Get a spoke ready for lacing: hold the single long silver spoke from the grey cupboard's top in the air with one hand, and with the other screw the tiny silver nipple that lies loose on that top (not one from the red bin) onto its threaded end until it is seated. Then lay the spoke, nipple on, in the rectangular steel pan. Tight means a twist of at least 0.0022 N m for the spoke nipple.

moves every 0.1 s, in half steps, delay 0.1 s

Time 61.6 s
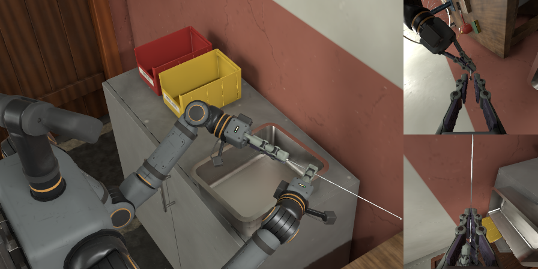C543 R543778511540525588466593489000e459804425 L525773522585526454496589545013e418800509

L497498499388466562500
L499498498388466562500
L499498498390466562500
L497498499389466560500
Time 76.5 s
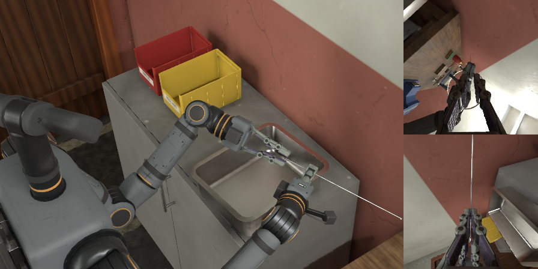C543 R543778511540525588466593489000e459804425 L526773521585526454551436558013e418799509

L497498499389466560500
L499498498389466560500
L499498498388466562500
L499498498388466562500
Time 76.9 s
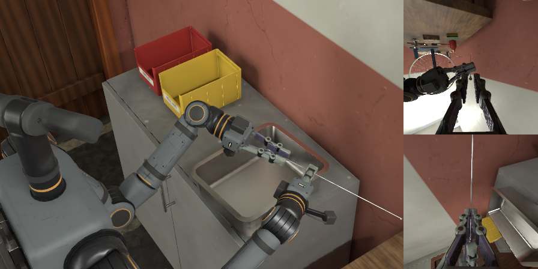C543 R543778511540525588466593489000e459804425 L526773521585526454544512589013e418800509

L497498499390466562500
L497498499389466560500
L497498499389466560500
L497498499390466562500
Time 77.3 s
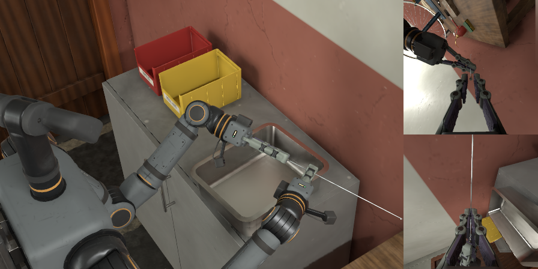C543 R543778511540525588466593489000e459804425 L526773521585526454508580559013e418800509

L497498499390466562500
L497498499390466562500
L497498499389466560500
L497498499389466560500
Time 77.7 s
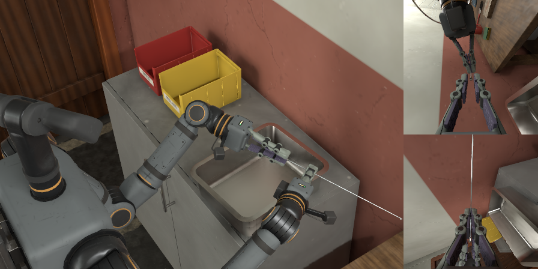C543 R543778511540525588466593489000e459804425 L526773521585526454470595499013e419799509

L497498499389466560500
L497498499390466562500
L499498498390466562500
L499498498390466562500
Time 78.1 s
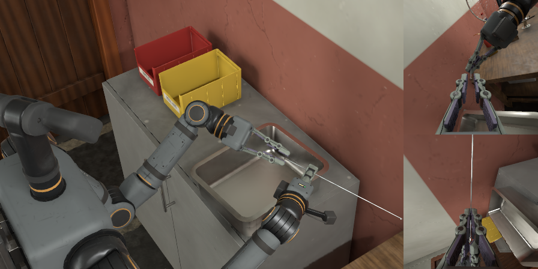C543 R543778511540525588466593489000e459804425 L526773521585526454448552433013e418800509

L499498498389466560500
L497498499389466560500
L497498499394468557500
L497498499428478540500
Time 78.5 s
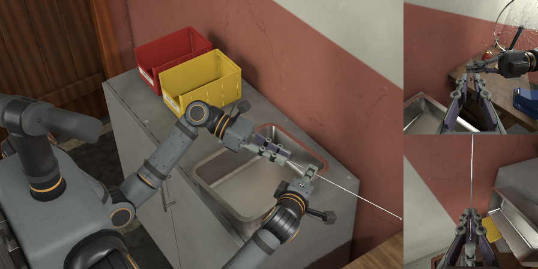C543 R543778511540525588466593489000e459804425 L526773521585526454460473412013e419799509

hold
hold
L497496499500500500500
hold
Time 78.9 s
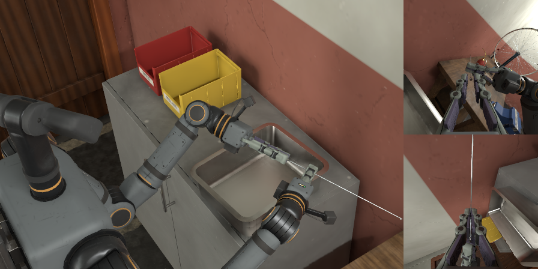C543 R543778511540525588466593489000e459804425 L526773521585526454476441423013e419799509

hold
L497498499500500500493
hold
hold
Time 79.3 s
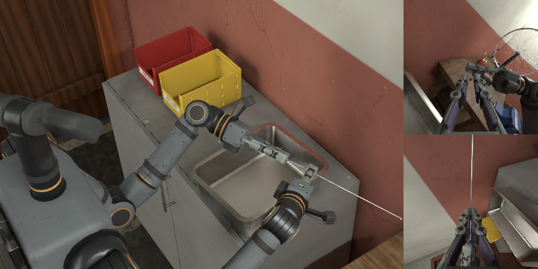C543 R543778511540525588466593489000e459804425 L526773521585526454476441423012e419799510

hold
L499498498507502497500
L499498498540512477500
L497498499577524456500
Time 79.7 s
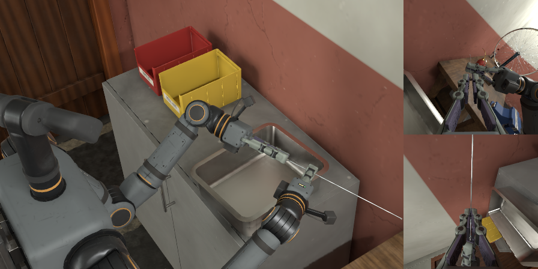C543 R543778511540525588466593489000e459804425 L526773521585526454476442422006e419799510

L497498499601532443500
L497498499609534439500
L497498499610534438500
L499498498612532438500
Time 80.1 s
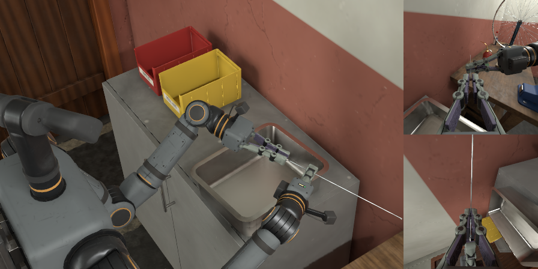C543 R543778511540525588466593489000e459804426 L526773521585526454449513415006e418799510

L500498500612532438500
L498498501610534438500
L498498501611534440500
L497498499610534438500
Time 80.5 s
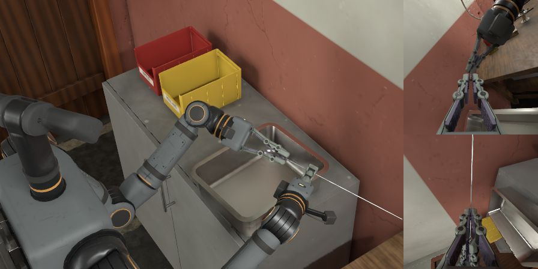C543 R543778511540525588465593489000e459804426 L526773521585526454452575454006e418800509

L497498499612534438500
L499498498610534438500
L499498498610534438500
L497498499610534438500
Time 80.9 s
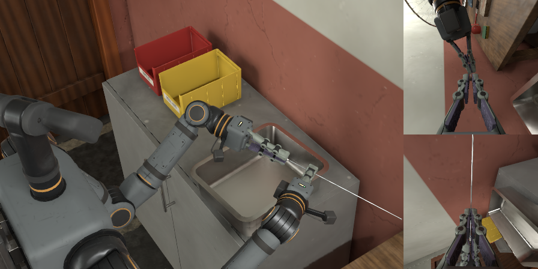C543 R543778511540525588465593489000e459804426 L526773521585526454485595526006e418800509

L497498499612534438500
L497498499612532438500
L499496498610532438500
L499496498610534438500
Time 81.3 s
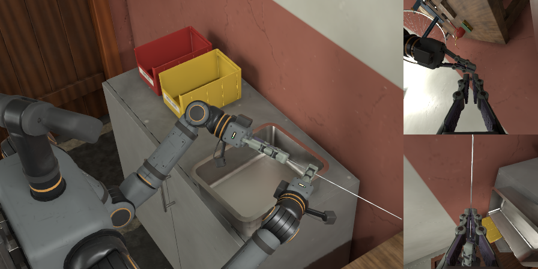C543 R543778511540525588465593489000e459804426 L526773521585526454529551581006e418800509

L499496498610534438500
L497498499610534438500
L497498499610532438500
L497498499612534438500
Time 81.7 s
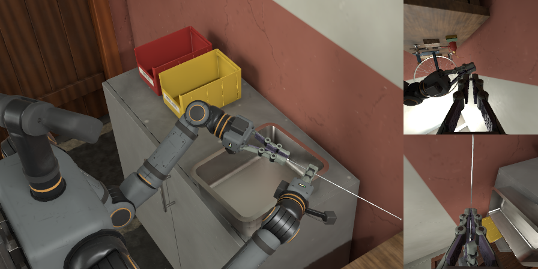C543 R543778511540525588465593489000e459804425 L526773521585526454553463576006e418799509

L499496498612534438500
L499496498610534438500
L499498498610534438500
L497498499610534438500
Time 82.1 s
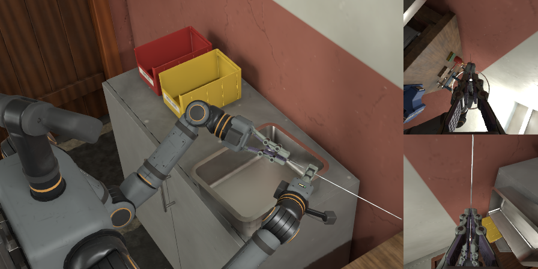C543 R543778511540525588465593489000e459804425 L526773521585526454541412525006e419799510

L497498499610534438500
L497498499605532441500
L497498499571522459500
L497498499533510481500
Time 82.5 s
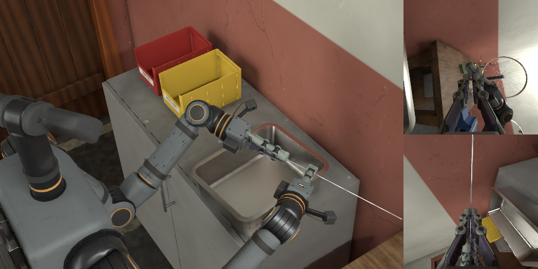C543 R543778511540525588465593489000e459804425 L526773521585526454498415448006e419799510

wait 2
L499498498500500500500
hold
L497498499500500500507
hold
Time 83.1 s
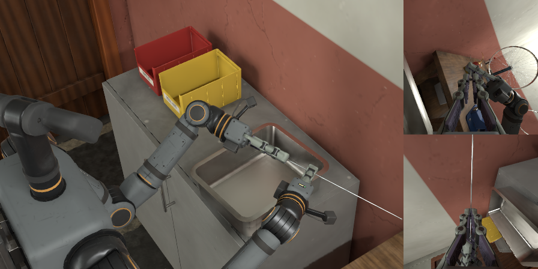C543 R543778511540525588465593489000e459804425 L526773521585526454493419441006e419799510

hold
hold
L499498498493498503500
L499498498462488522500
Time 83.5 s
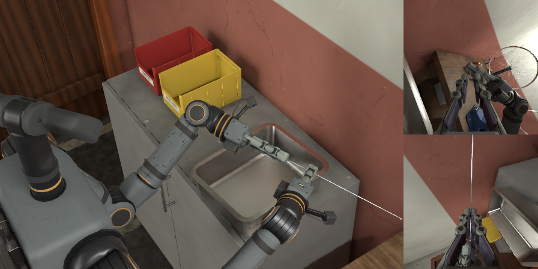C543 R543778511540525588466593489000e459804425 L526773521585526454493419442013e419799510

L499498498423476542500
L497498499398468556500
L497498499391466561500
L497496499390466562500
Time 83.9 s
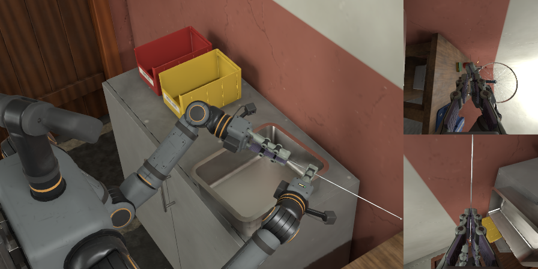C543 R543778511540525588465593489000e459804426 L526773521585526454523403488013e419799509

L497496499390466562500
L497498499390466562500
L497498499390466562500
L497498499389466560500
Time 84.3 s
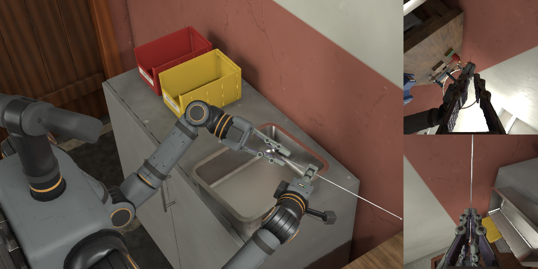C543 R543778511540525588466593489000e459804425 L526773521585526454551436558013e419799509

L497498499389466560500
L497498499390466562500
L499498498390466562500
L499498498390466562500
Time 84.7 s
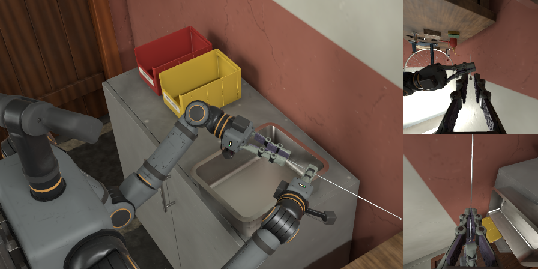C543 R543778511540525588466593489000e459804425 L526773521585526454544512589013e418800509

L499498498389466560500
L497498499387466561500
L497498499388466562500
L497498499390466562500
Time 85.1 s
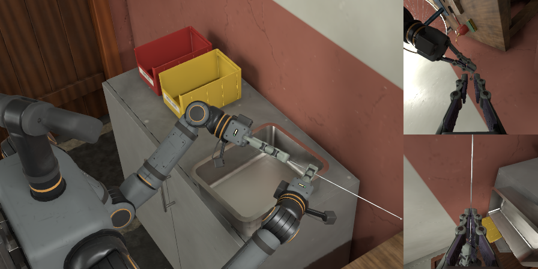C543 R543778511540525588466593489000e459804425 L526773521585526454507580559013e419800509

L498498501390466562500
L497498499389466560500
L497498499389466560500
L497498499389466560500
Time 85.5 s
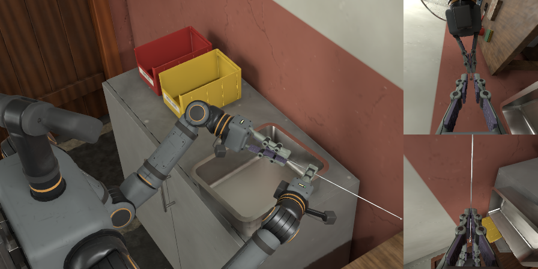C543 R543778511540525588466593489000e459804425 L526773521585526454466593489013e419799509

L497498499390466562500
L497498499390466562500
L499498498390466562500
L499498498389466560500
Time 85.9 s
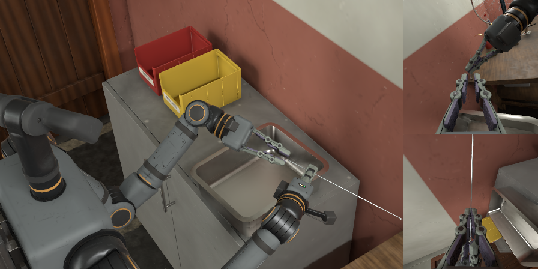C543 R543778511540525588466593489000e459804425 L526773521585526454447543427013e419799509

L497498499389466560500
L497498499389466560500
L497498499396468556500
L497498499428478540500
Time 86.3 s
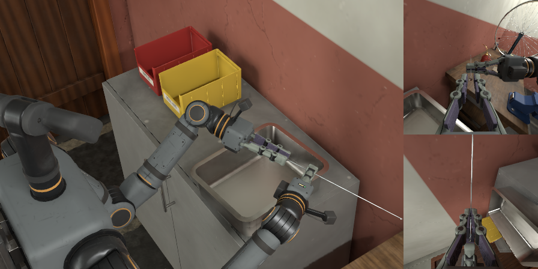C543 R543778511540525588466593489000e459804425 L526773521585526454468455416013e419799509

hold
hold
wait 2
L499498498500500500493
hold
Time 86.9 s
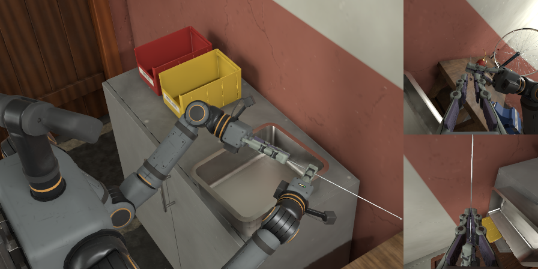C543 R543778511540525588466593489000e459804425 L526773521585526454476441423013e418799509

hold
hold
hold
hold
L497498499521506488500
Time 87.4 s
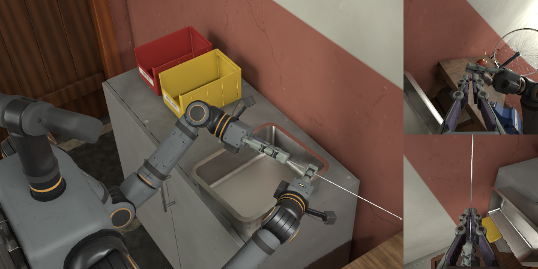C543 R543778511540525588465593489000e459804425 L526773521585526454476441423006e419799509

L497498499559518466500
L497498499593528449500
L497498499608534442500
L497498499610534438500
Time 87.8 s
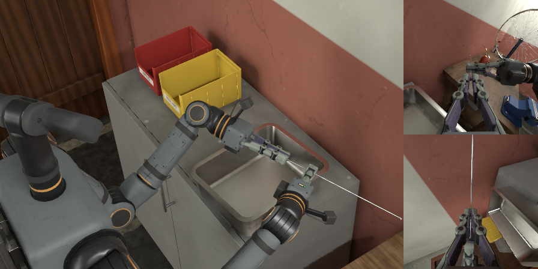C543 R543778511540525588466593489000e459804426 L526773521585526454457483411006e419799509

L497498499610534438500
L497498499612534438500
L497498499612534438500
L498498501610534438500
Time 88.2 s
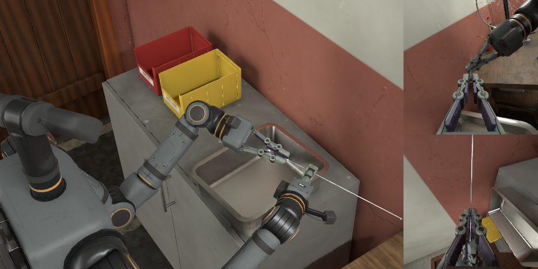C543 R543778511540525588465593489000e459804426 L526773521585526454448560439006e419799509

L498498501610534438500
L498496501610534438500
L497496499612534438500
L497496499612534438500
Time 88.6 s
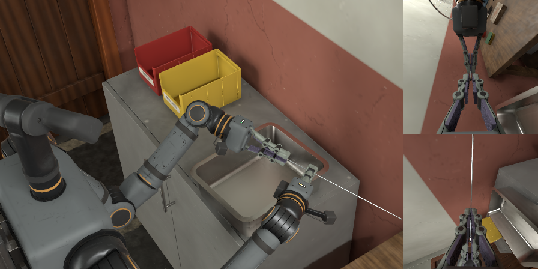C543 R543778512540525588465593489000e459804426 L526773521585526454470595498006e419799509

L497498499610532438500
L497498499610532438500
L497498499610534438500
L497498499612534438500
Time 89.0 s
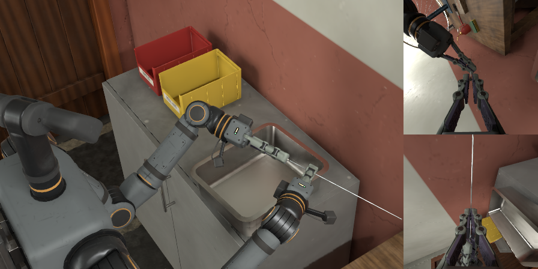C543 R543778511540525588465593489000e459804426 L526773521585526454518567572006e418800509

L497498499610534438500
L497496499610532438500
L497496499610534438500
L497496499612534438500
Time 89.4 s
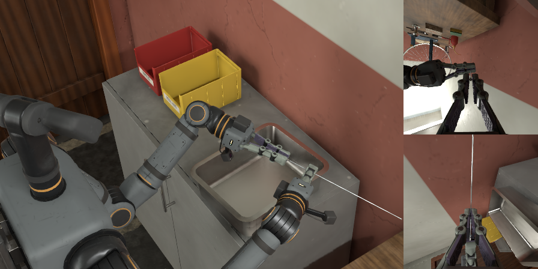C543 R543778511540525588465593489000e459804425 L526773521585526454547503588006e418799509

L497498499612534438500
L497498499610532438500
L497498499610534438500
L497496499610534438500
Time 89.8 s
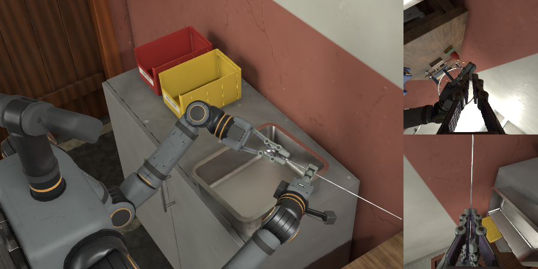C543 R543778511540525588465593489000e459804425 L526773521585526454547423543006e419799509

L497496499610534438500
L497498499610534438500
L497498499612534438500
L497498499589528450500
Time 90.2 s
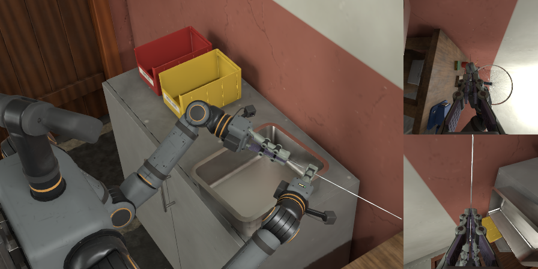C543 R543778511540525588465593489000e459804425 L526773521585526454518404479006e419799509

L497498499550516470500
L497498499519506489500
hold
hold
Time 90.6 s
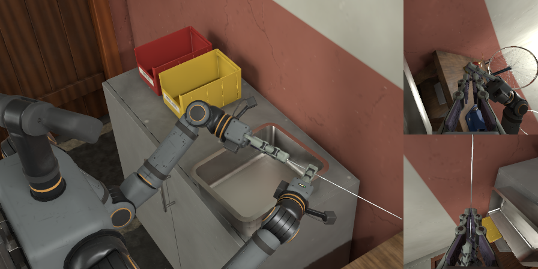C543 R543778511540525588465593489000e459804425 L526773521585526454493420441006e419799509

hold
L497498499498500501507
hold
hold
hold
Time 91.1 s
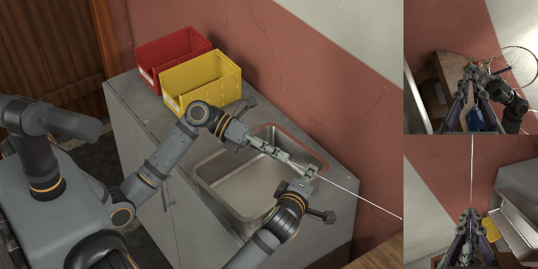C543 R543778511540525588466593489000e459804425 L526773521585526454493419442013e419799510

hold
hold
L499498498479492512500
L499498498442482531500
L497496499409472551500
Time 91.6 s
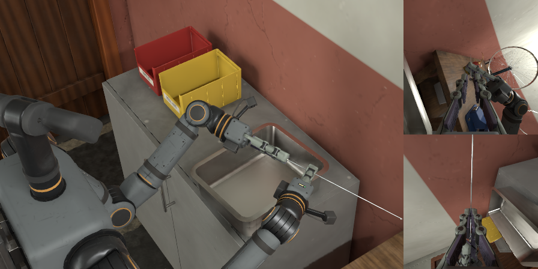C543 R543778511540525588466593489000e459804425 L526773521585526454498414448013e419799509

L497498499392468558500
L497498499390466562500
L497498499390466562500
L497498499390466562500
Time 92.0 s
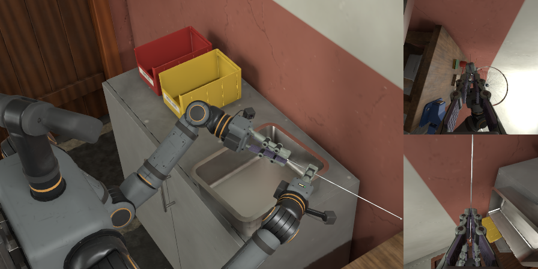C543 R543778511540525588466593489000e459804425 L526773521585526454537408516013e419799509

L497498499390466562500
L497498499390466562500
L499498498390466562500
L499498498390466562500
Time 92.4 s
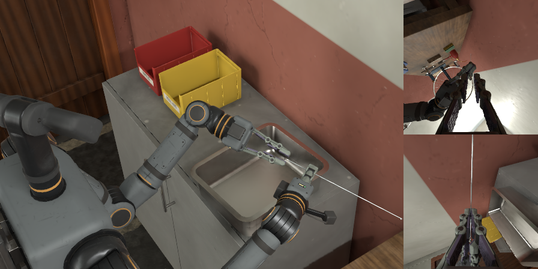C543 R543778511540525588466593489000e459804425 L526773521585526454553453571013e419799509

L499498498390466562500
L497498499390466562500
L497498499390466562500
L497498499389466560500
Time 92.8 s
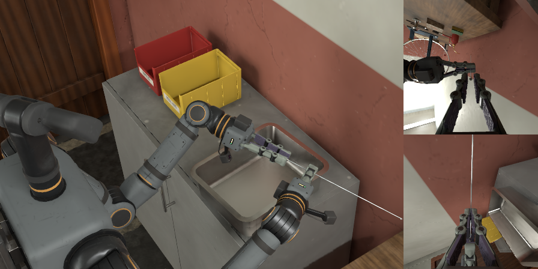C543 R543778511540525588466593489000e459804425 L526773521585526454537532587013e419799509

L498498501389466560500
L497498499388466562500
L497498499388466562500
L497498499390466562500
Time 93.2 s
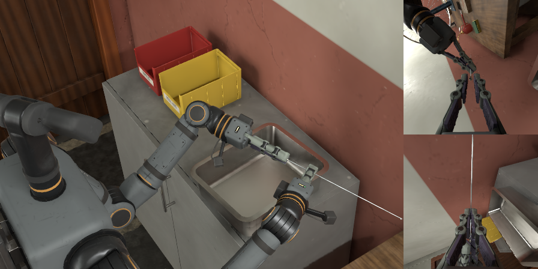C543 R543778511540525588466593489000e459804425 L526773521585526454496590544013e419799509

L497498499390466562500
L497498499390466562500
L499498498389466560500
L499498498389466560500
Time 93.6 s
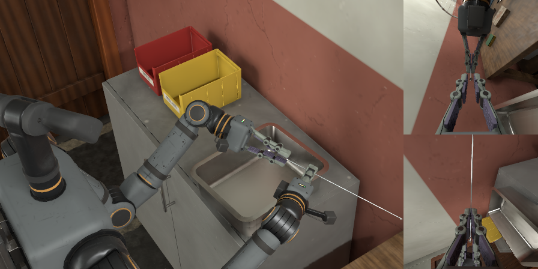C543 R543778511540525588466593489000e459804425 L526773521585526454454581462013e419799509

L497498499389466560500
L497496499390466562500
L497498499390466562500
L497498499390466562500
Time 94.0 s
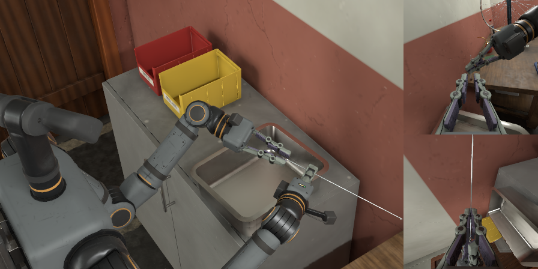C543 R543778511540525588466593489000e459804425 L526773521585526454449514415013e419799509

L497498499390466562500
L497498499411472550500
L499498498449484528500
L499498498
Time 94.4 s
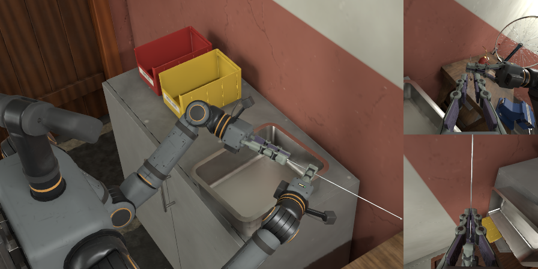C543 R543778511540525588466593489000e459804425 L526773521585526454474445421013e419799509

L497498499496498502500
hold
hold
hold
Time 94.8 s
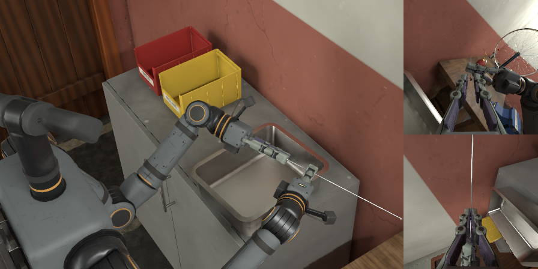C543 R543778511540525588466593489000e459804425 L526773521585526454477441423013e419799509

L499498498500500500493
hold
hold
hold
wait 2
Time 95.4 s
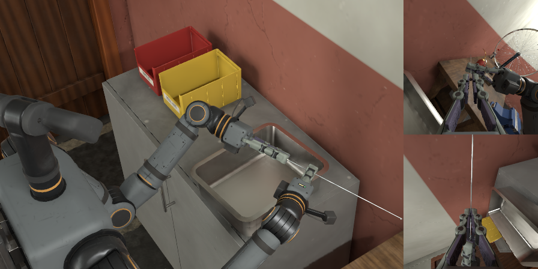C543 R543778511540525588465593489000e459804425 L526773521585526454477441423006e419799509

L497498499523508487500
L497498499559520466500
L497498499593528449500
L497498499607532440500
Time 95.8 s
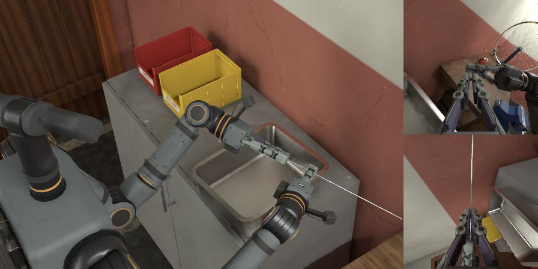C543 R543778511540525588466593489000e459804426 L526773521585526454464464414006e419799509

L497496499610534438500
L497498499610534438500
L498498501610534438500
L498498501610534438500
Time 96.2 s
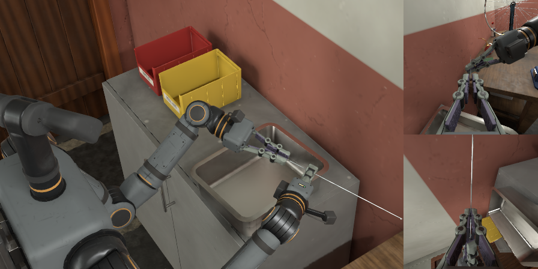C543 R543778511540525588465593489000e459804426 L526773521585526454447533422006e419799509

L498498501612534438500
L497496499612534438500
L497496499612534438500
L497496499610534438500
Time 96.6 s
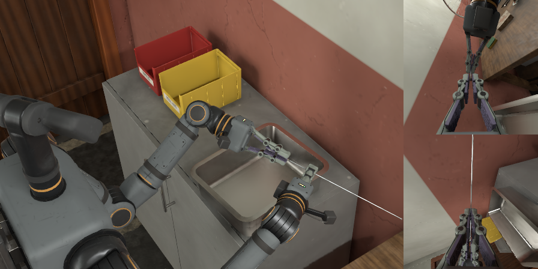C543 R543778512540525588465593489000e459804426 L526773521585526454462590480006e419799509

L497498499610532438500
L497498499610532438500
L497498499610534438500
L497498499612534438500
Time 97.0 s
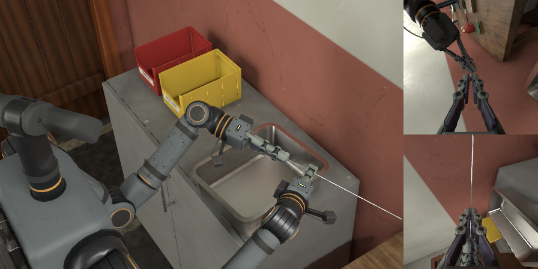C543 R543778511540525588465593489000e459804426 L526773521585526454502586551006e419800509

L498498501612534438500
L498498501610534438500
L497496499610534438500
L497496499610532438500
